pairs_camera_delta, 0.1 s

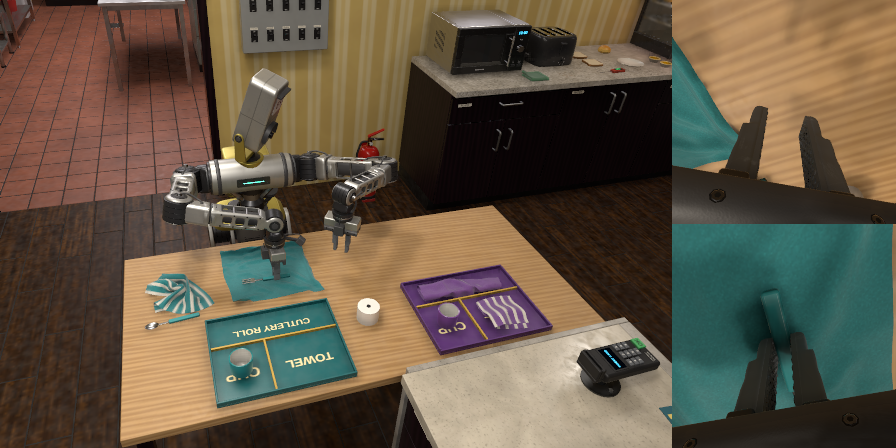R -198 167 1741, -2 85 53, 29 51 -81, 13. L 17 76 1730, -4 81 59, 95 21 -23, 28. Base. Camera 1178, 4 -81 -58

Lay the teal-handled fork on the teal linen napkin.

R: grip=+15 | L: position x=+0 y=+0 z=+0 grip=+1
